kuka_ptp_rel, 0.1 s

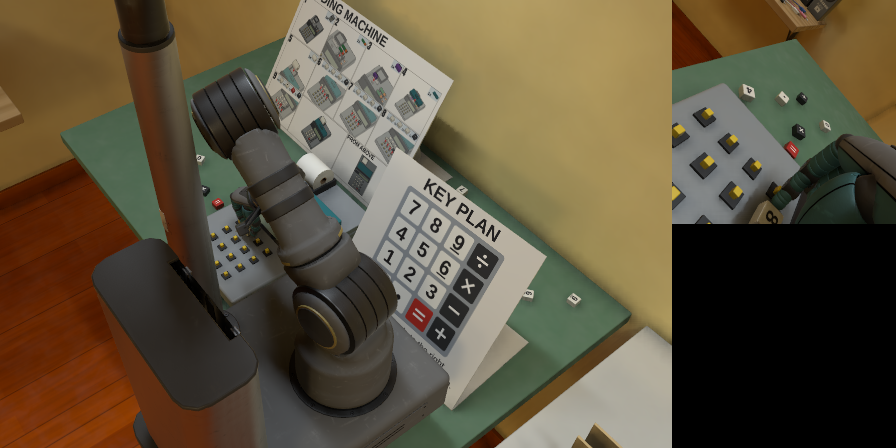R joints -101 40 -30 127 -47 -32 44, 150 397 50, 1 0 -100, 0 100 0, 11, tips 13 23 104, 13 55 105, 6 37 55. Torso joints 587. Base. Camera -295 -432 1101, 41 52 -75, 79 -61 1

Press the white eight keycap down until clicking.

PTP_REL {A1 0.03, A2 -0.25, A3 0.01, A4 0.06, A5 -0.21, A6 0.15, A7 0.10}
SET_index({index_x 0.0, index_y 1.2, index_z 0.0})
